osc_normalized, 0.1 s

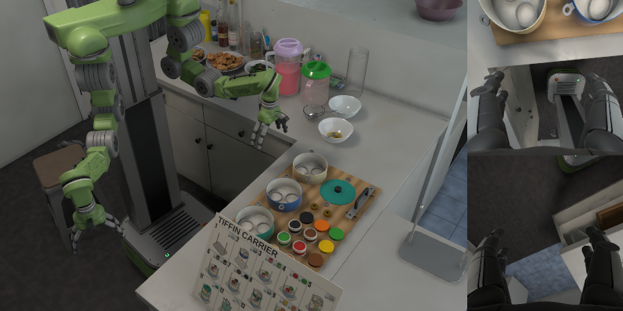R 407 -478 137, 0 0 -100, 34 94 0, 126, tips 18 -74 147, 18 74 147, -18 74 147, -18 -74 147. L 460 264 151, 0 0 -100, 0 -100 0, 126, tips 18 74 147, 18 -74 147, -18 -74 147, -18 74 147. Base. Camera 1384 -738 1253, -57 49 -66, 69 72 -5

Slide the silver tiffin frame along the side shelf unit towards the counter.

[0.000, 0.000, 0.000, 0.000, 0.000, 0.000, -1.00, 0.000, 0.000, 0.000, 0.000, 0.000, 0.000, 0.000, 0.000, 0.000, 0.000, 0.000, 0.000, 0.000, 0.000, 0.000, 0.000, 0.000, 0.000, -1.00, 0.000, 0.000, 0.000, 0.000, 0.000, 0.000, 0.000, 0.000, 0.000, 0.000, 0.000, 0.000, -0.014, -0.017, 0.029]
